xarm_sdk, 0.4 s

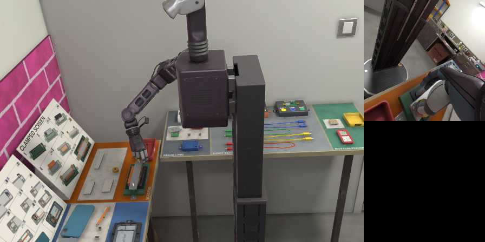R 332 -206 59, 0 0 -100, -43 90 0, 37, tips 14 13 105, 20 61 105, 5 62 105, -9 34 56, -18 33 49. Base. Camera 0 1174 1072, 9 -85 -51, -100 -6 -8
arm.set_servo_cartesian([332.3, -206.4, 58.9, -179.9, 0.0, -154.7])
arm.set_gripper_position(386)
arm.move_thumb(13.5, 12.6, 104.6)
arm.move_index(20.0, 61.5, 104.8)
arm.move_middle(5.1, 62.0, 105.1)
arm.move_ring(-8.5, 33.7, 55.6)
arm.move_little(-17.8, 33.0, 49.4)
base.move(0.0, 0.0, 0.0)

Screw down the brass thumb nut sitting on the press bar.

arm.set_servo_cartesian([340.8, -180.4, 59.4, -179.9, 0.0, -154.6])
arm.set_gripper_position(318)
arm.move_thumb(12.5, 18.6, 103.6)
arm.move_middle(5.1, 62.5, 105.0)
arm.move_ring(-8.6, 33.7, 55.0)
arm.move_little(-17.9, 33.0, 50.4)
base.move(-0.2, 0.0, 0.0)
